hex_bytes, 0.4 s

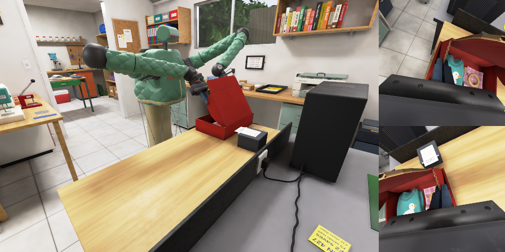R 99 266 981, 48 70 -52, -78 7 -62, 3. L 310 268 1197, 53 70 -48, -60 -9 -79, 2. Base. Camera 468, -1 39 92, 100 2 0

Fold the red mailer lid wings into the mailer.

7D380E7FA82782B7FCF4B7D87F17FF7F182C7F4F7E800800800
